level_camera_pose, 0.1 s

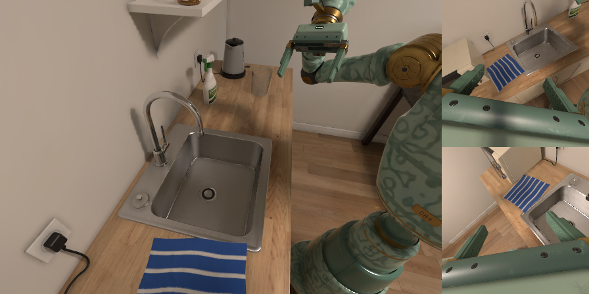R 205 234 485, -39 62 -68, -76 20 62, 110. L 354 164 84, -73 55 41, 67 41 62, 110. Camera 1605, 0 71 70, 100 -1 0
R551559371461562432424520562110 L588541271427555541567541562110

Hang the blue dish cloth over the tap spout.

R551564371 L588546271427555541567541562110
